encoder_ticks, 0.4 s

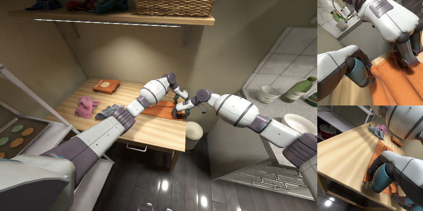R joints 71 38 -74 90 92 -57 -50, 652 -45 848, -1 1 -100, 0 100 1, 33, tips 22 31 153, 30 85 154, 6 85 154. L joints 63 10 -40 60 67 -79 -64, 787 -36 847, 0 0 -100, 0 100 0, 33, tips 21 -31 153, 30 -85 155, 6 -85 154. Torso joints 532. Base. Head 12 48. Camera 151 16 1507, 66 14 -74, 21 -98 0
2857,2477,1201,3073,3094,1394,1483,33,22,31,153,30,85,154,6,85,154,2768,2158,1594,2733,2815,1152,1325,33,21,-31,153,30,-85,155,6,-85,154,532,0,0,2048,2184,2594

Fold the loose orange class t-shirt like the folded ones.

2851,2474,1201,3066,3093,1398,1475,33,22,31,153,30,85,154,6,85,154,2767,2154,1593,2720,2814,1158,1315,32,21,-32,153,30,-84,154,6,-85,154,532,0,0,2048,2184,2594
